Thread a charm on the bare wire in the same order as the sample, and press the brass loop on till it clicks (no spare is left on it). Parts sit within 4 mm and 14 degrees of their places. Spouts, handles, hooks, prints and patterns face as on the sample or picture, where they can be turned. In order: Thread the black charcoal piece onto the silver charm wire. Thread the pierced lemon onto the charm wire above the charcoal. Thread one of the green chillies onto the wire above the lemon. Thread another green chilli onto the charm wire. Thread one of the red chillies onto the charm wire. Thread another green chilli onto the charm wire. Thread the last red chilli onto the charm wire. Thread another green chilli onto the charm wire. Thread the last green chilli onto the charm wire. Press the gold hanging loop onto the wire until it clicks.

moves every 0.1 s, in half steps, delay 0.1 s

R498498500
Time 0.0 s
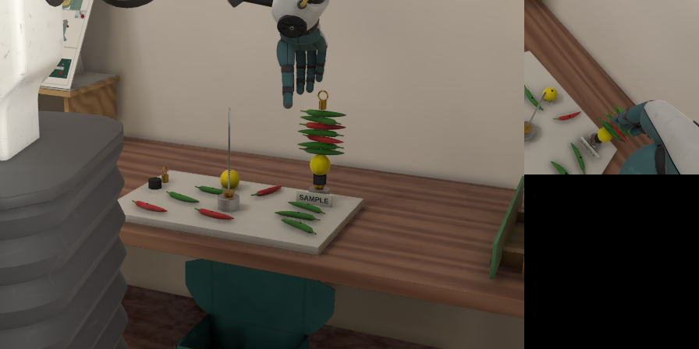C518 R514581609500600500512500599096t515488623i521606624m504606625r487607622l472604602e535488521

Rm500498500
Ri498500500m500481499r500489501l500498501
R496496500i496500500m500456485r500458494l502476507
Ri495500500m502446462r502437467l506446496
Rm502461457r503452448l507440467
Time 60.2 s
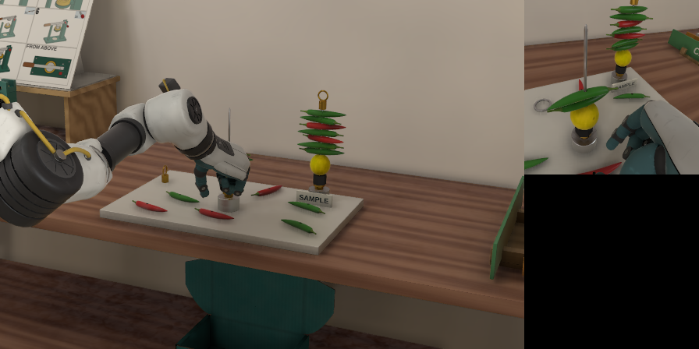C518 R482626611484588544594500535017t515525624i515569626m506543574r490540566l479539560e430588509

R487516507
hold
R498498500
hold
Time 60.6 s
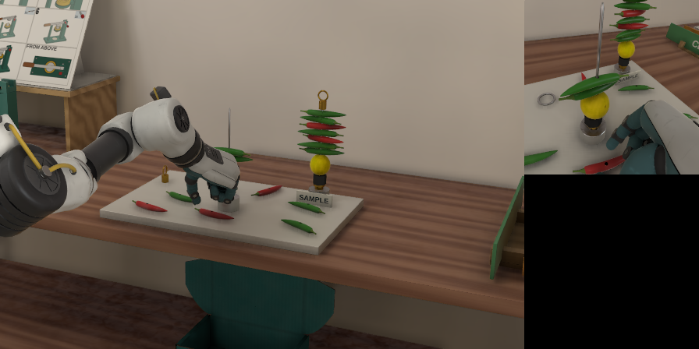C518 R480629612485588545595500532017t515525624i515569626m506543574r490540566l479539560e423593512

R498498500
hold
hold
R500498502
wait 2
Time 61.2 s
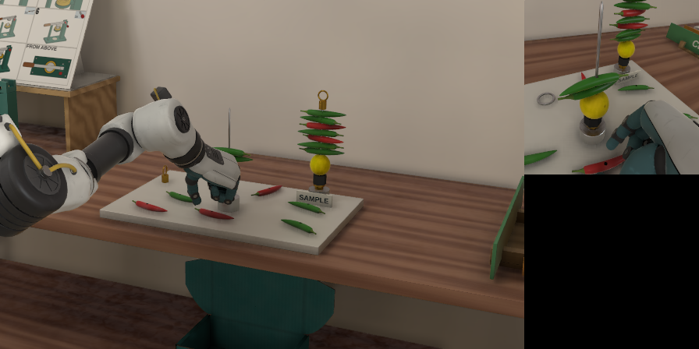C518 R480629612485588545595500532017t515525624i515569626m506543574r490540566l479539560e424593512

hold
R500504502
R502510502
R504516502500502500500
R504520502t500505500i500493500
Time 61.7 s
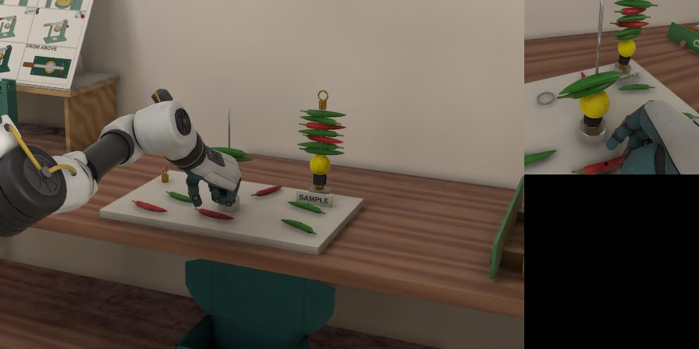C518 R480631613485588545595500532017t515525624i515569626m506543574r490540566l479539560e423593513

R502518502
R500514500t499505500i500493499
Rt500504500i501493499
Rt500504500
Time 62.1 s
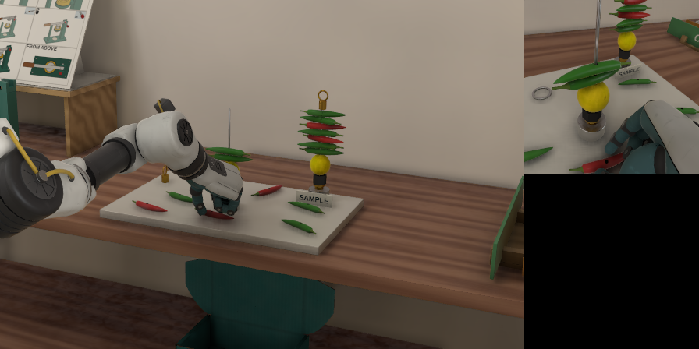C518 R481635613485588545595500531008t515530624i515562626m506543574r490540566l479539560e421595515

Rt500504500i500496500
Rt500504500i500496500
Rt500501500i500499500
Rt500505498i501496498m500500499r500500499l500500499
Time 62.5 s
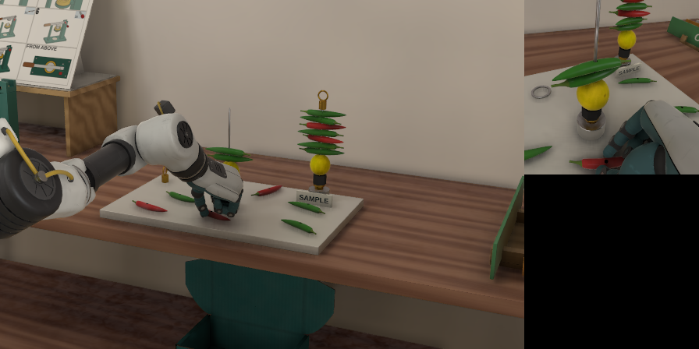C518 R481635613485588545595500531002t515533625i516557626m506543574r490540566l479539560e421595515

Rt501509497i502492497m500500497r500500497l501500497
Rt501511496i502490496
Rm500500497r500500497l501501497
Ri501490496m500500497r500500497
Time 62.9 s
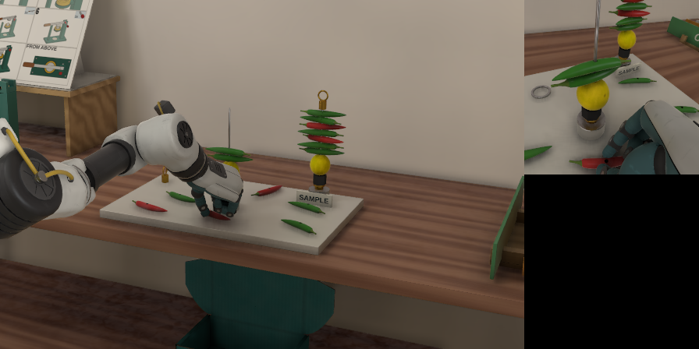C518 R481635613485588545595500531000t516535624i517556625m507543572r490540564l479539557e421595515

Rm500500497r500500497l500500498
Ri501491497m500500497r500500497l500500498
R498496502
R498486502m500500497r500501497l500501498
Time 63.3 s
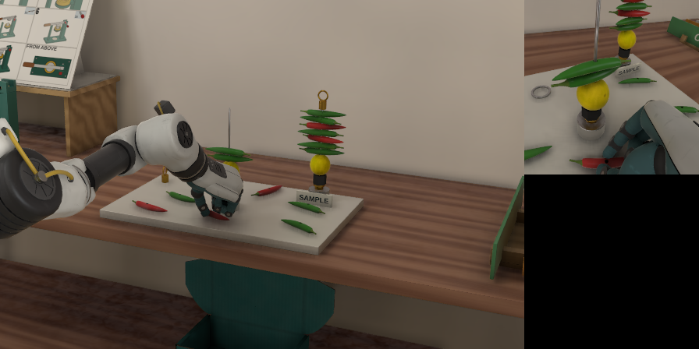C518 R481635613485588545595500531000t516535624i516556625m507544568r490540560l479540555e421595515

R496472500
R492450497500496500500m500500497l500501498
R489428495500494500500r499501499l500501498
R484408498498490500500
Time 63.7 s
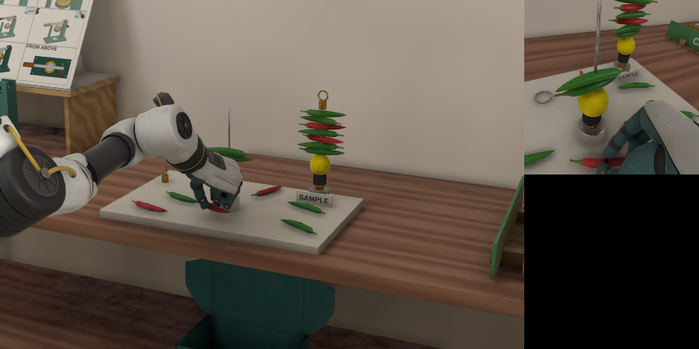C518 R481630613485588545595500532000t516535624i516556625m507544565r490541557l478541552e424593513

R481400504498488500500m500501498r500501499
R484396514500486500500
R489398523500486500500
R494396532500484500500r499501499
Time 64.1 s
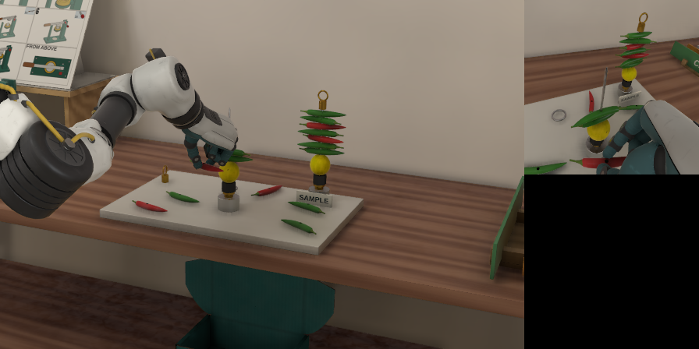C518 R478611613482588543592500539000t516535624i516556625m507545563r490542556l478542551e434583508

R498398536498484500500
R510408535500484500500
R524422535500484500500
R543446529500484500500
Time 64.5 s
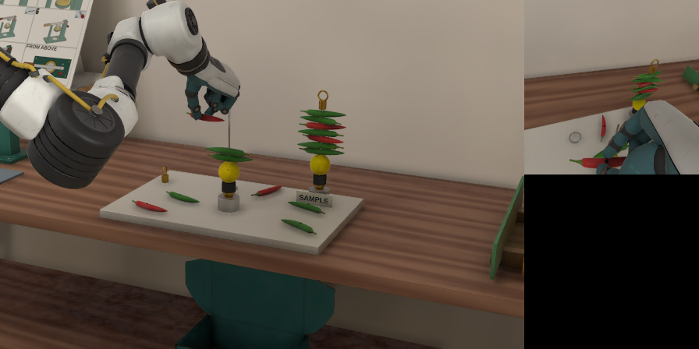C518 R478590620477589540587500549001t516535624i516556625m507545562r489543556l478542551e443575515

R551470526502486500500
R542494517502490500500
R525506509
R508506501
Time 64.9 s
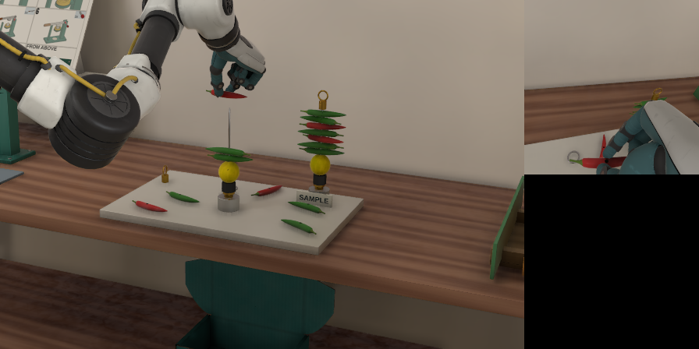C518 R487584625473588538582500558001t516535624i516556625m507545562r489543556l478542551e446573525

hold
hold
hold
hold
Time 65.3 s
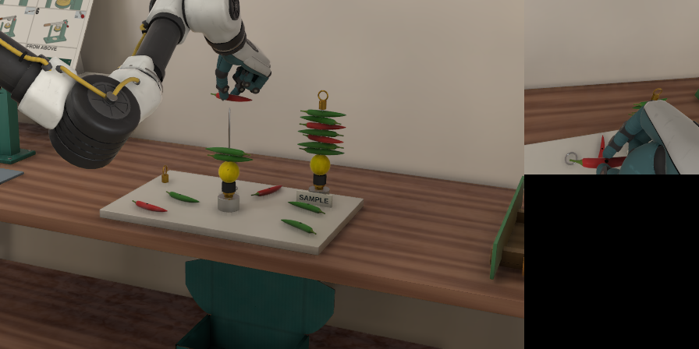C518 R488585625473588538581500558001t516535624i516556625m507545562r489543556l478542551e446573525

hold
R498498502
R496502500500504500500
R496504500500506500500
R496506500500506500500
R498506500
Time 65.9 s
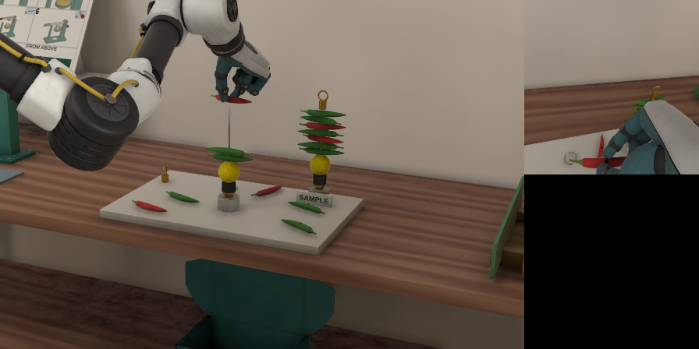C518 R488586625474588539583500556001t516535624i516556625m507545562r489543556l478542551e445574525

R498508500
R498508500
R496508500
R496508500
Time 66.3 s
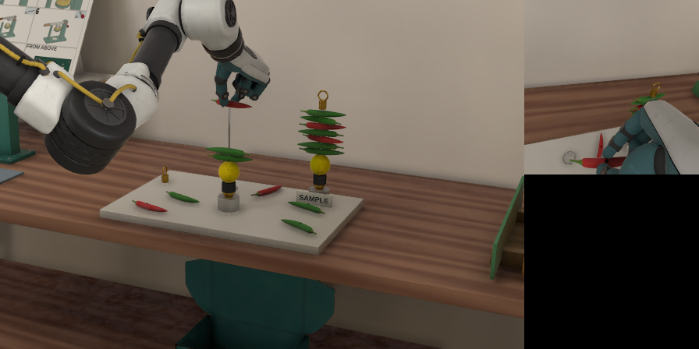C518 R489588625474588539583500555001t516535624i516556625m507545562r489543556l478542551e445575525

R498510500
R498508500
hold
Rt500509497i502490496
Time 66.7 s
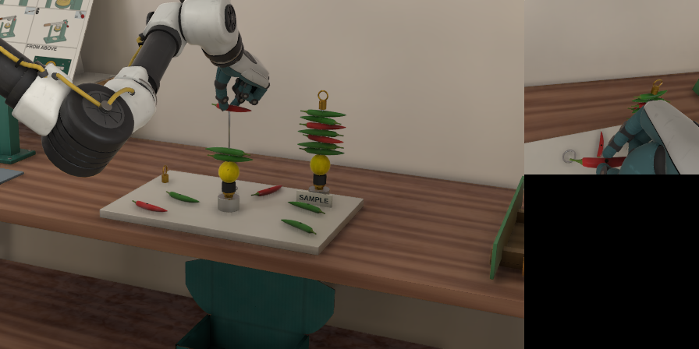C518 R488590625474588539583500555000t516535624i516556625m507545562r489543556l478542551e444576525

hold
hold
R498508502
R498520502
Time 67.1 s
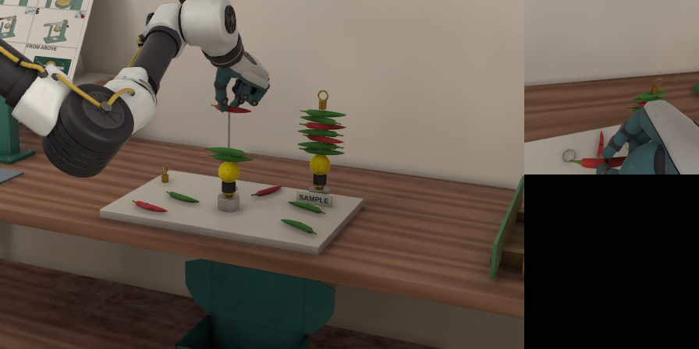C518 R488590625474588539583500555001t516534624i517555624m507545562r489543556l478542551e444576525

R498536500
R498546500
R498552500
R498552500
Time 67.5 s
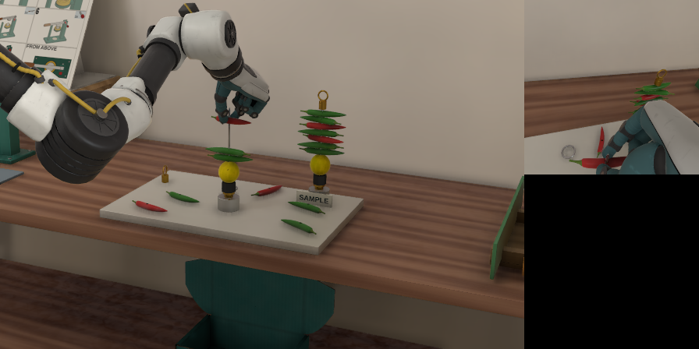C518 R489597625474588539583500555001t516534624i517555624m507545562r489543556l478542551e442579525

R496542500
R496530500
R498514500
hold
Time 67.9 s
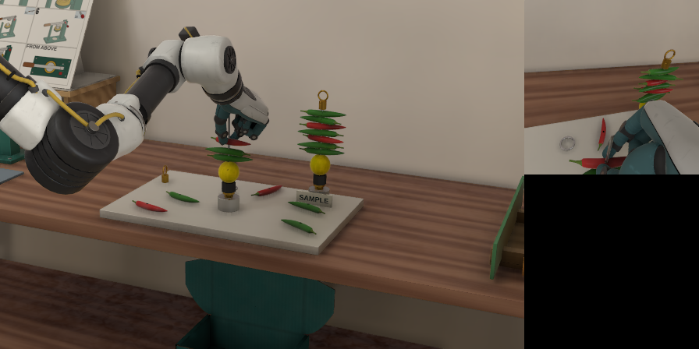C518 R488606625474588539583500555001t516534624i517555624m507545562r489543556l478542551e438582525

hold
hold
Rt500505499i500496499
R498496502t501500500i500499500
Rt500498500i500502500
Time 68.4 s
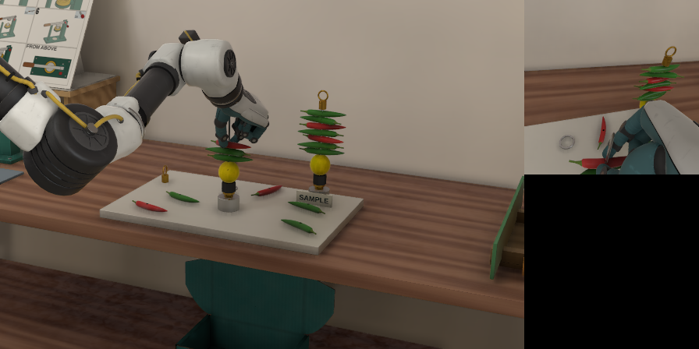C518 R489607625474588539583500555001t516534624i517555625m507545562r489543556l478542551e438583525

Rt500496500i500504500
Rt499492500i499510500m500500502r500499502l500499501
R498494498t500492500i499511500m500499507r500498506l501497503
R501486494500502498500t500496500m500499505l501498505
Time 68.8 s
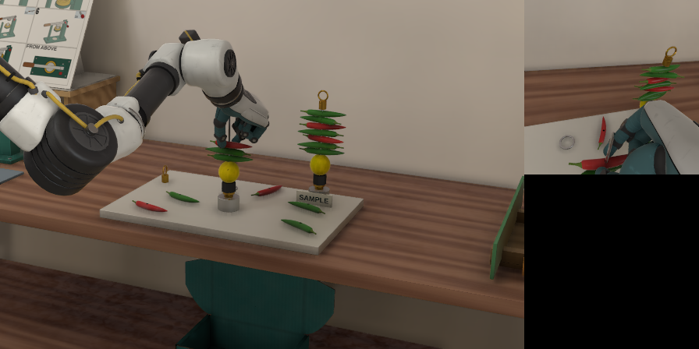C518 R489607625474588539584500555009t515529624i516561625m507545563r490542556l478541551e438583525

R505476489m500499507r500500502
R523468472500506500500m499500506r501499503l500500502
R545464459498510500500r501499503l500500502
R567478459498514500500r500499503
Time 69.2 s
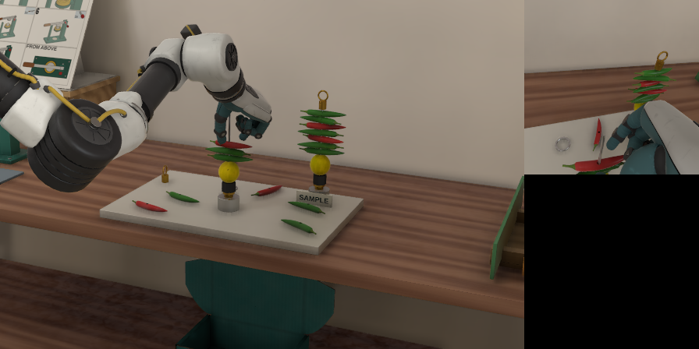C518 R491603622476588540585500553016t515525624i516569625m506543572r490541562l478539556e441579522

R582500473498516500500m500500501r500500502l500500502
R585528493500516500500r500500502
R579554513500514498500l501500502
R564576525500512498500i499500501
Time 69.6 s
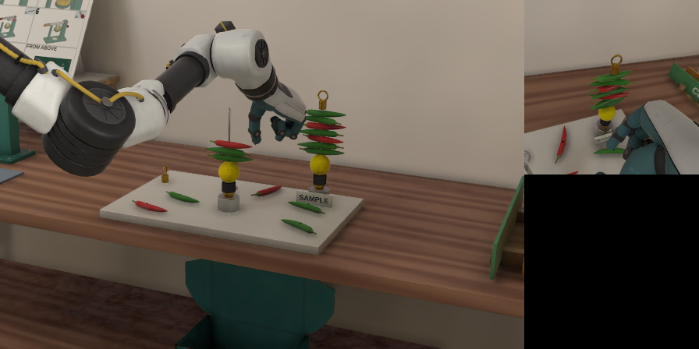C518 R508603617480589541590500544016t515525624i516569625m506543574r490540565l478539558e445575523

R553584530500514500500
R543584529502514500500
R533574526502510498500
R518556516500506498500
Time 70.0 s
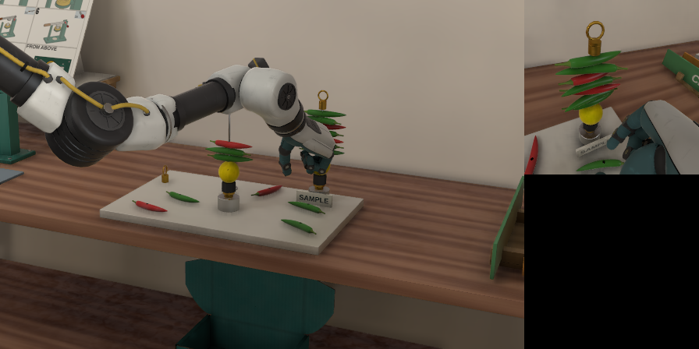C518 R521620622483588544594501535017t515525624i515570626m506543574r490540566l479539559e441578543

R505534509498504498500
R498514502
R496502500
hold
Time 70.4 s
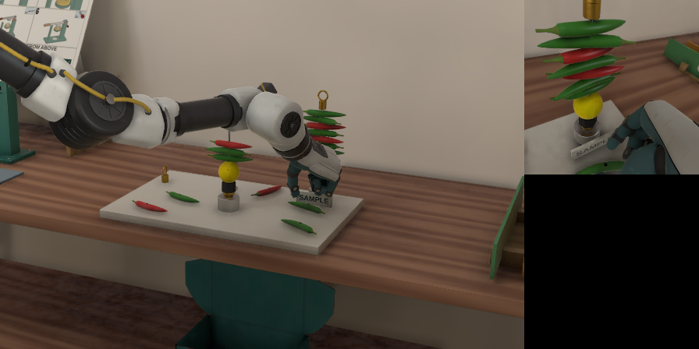C518 R524629625484588544595500533017t515525624i515570626m506543574r490540566l479539559e440576552

hold
hold
hold
R494494497
R494492497
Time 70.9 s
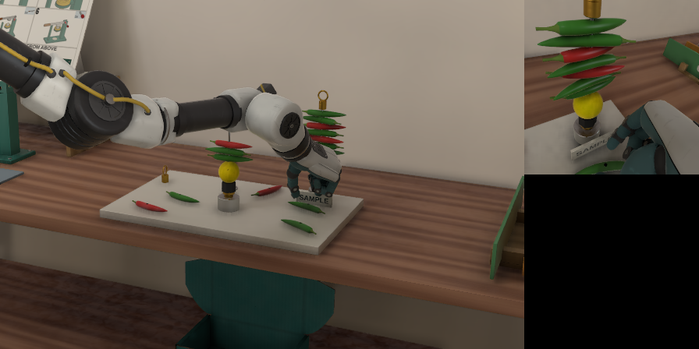C518 R524629625485588544595500533017t515525624i515570626m506543574r490540566l479539559e439576552

hold
hold
hold
R498500500
R500506500
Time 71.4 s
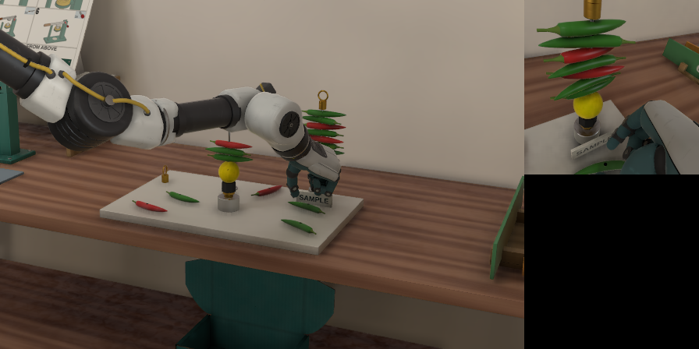C518 R524629625485589544595500532017t515525624i515570626m506543574r490540566l479539559e439576552

R502514500
R502520500502498500500t499504501i500493500
R500518500
R496512500t500504500i501493499
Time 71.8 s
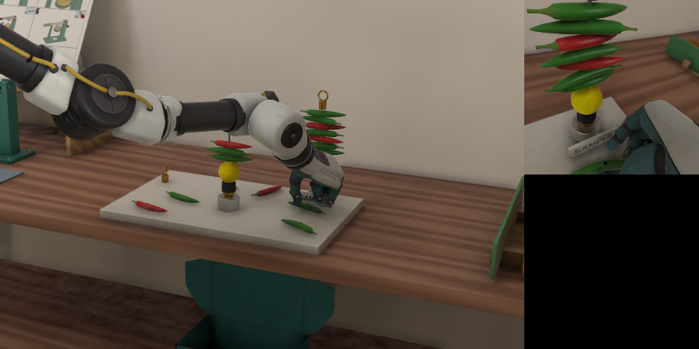C518 R525633625484588545594500533013t515527625i515566626m506543574r490540566l479539559e440574556

Rt501506500i501493500
Rt500506500
Rt500505500i500495500
Rt500505500i501493500
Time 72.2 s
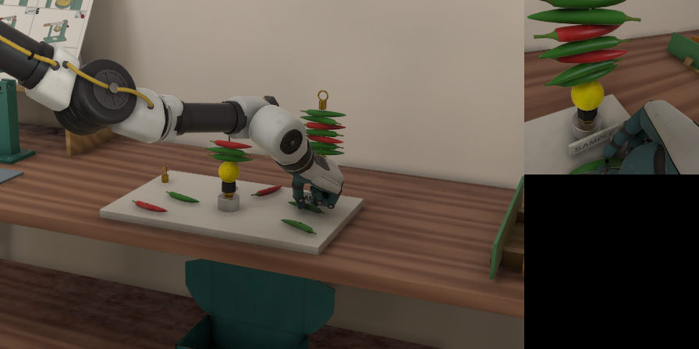C518 R525635625484588545594500533003t515533625i516559626m506543574r490540566l479539559e440572558

R496496498t500503499i500496499
Rt500507498i501492497m500500499r500501499l500500499
Rt501512496i502489495m500500497r500500497l500500497
Rt501515495
